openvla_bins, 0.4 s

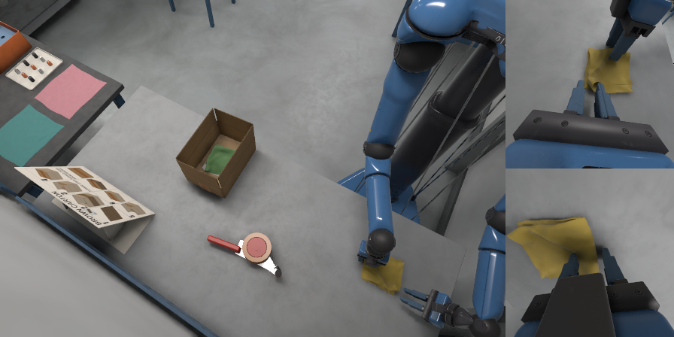R 426 336 1169, 13 50 85, -91 -28 31, 46. L 520 431 1074, -59 -7 81, 52 -80 31, 22. Base. Camera 1239, -5 -43 -90

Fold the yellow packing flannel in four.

128 129 129 128 128 128 125 128 128 128 128 128 128 60 128 128 128
